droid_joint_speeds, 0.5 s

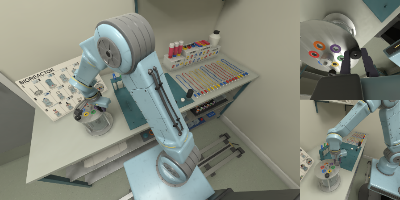R joints -22 25 10 111 -20 51 64, 457 232 191, 0 0 -100, -65 -76 0, 24. Torso joints 528. Base. Camera 9 151 710, 56 -28 -78, -45 -90 0

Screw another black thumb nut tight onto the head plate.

[-0.35, -0.01, -0.51, 0.01, 0.31, -0.01, 1.64, 1.00, 0.000, 0.000, 0.000, 0.000]
